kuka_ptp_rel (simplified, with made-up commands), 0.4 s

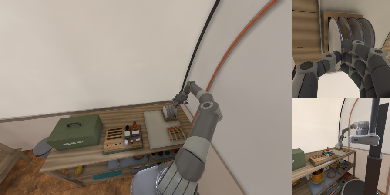R joints 60 75 56 50 -63 85 -134, 679 -393 200, 16 26 -95, 5 96 27, 0, tips 0 -11 175, 30 9 177, 0 12 178, -30 9 177. Torso joints 840. Base. Camera 22 133 959, 74 -21 -64, -27 -96 0

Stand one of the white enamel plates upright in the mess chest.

PTP_REL {A1 -0.04, A2 -7.53, A3 -0.13, A4 0.03, A5 2.37, A6 6.72, A7 -0.92}
